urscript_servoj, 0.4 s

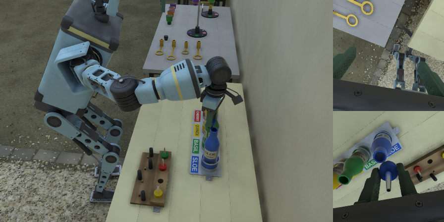R joints 135 58 -89 61 -90 108 -147, 557 -532 260, -1 -1 -100, -50 -86 1, 30. L joints 15 134 35 103 135 -92 33, 422 327 379, 0 0 -100, 0 -100 0, 110. Torso joints 373. Base. Camera 347 -1322 945, 5 78 -63, 100 -6 1
servoj([2.3604, 1.0119, -1.5483, 1.0674, -1.5711, 1.8784, -2.5592]) # right
rq_move(186) # right
servoj([0.2693, 2.3470, 0.6046, 1.7996, 2.3540, -1.6037, 0.5827]) # left
rq_move(0) # left
set_torso([0.373])
set_base([0.000, 0.000, 0.0000])

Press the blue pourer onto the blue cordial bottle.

servoj([2.3488, 0.9459, -1.5480, 0.9845, -1.5814, 1.8625, -2.5780]) # right
rq_move(255) # right
set_base([0.000, 0.000, -0.0001])
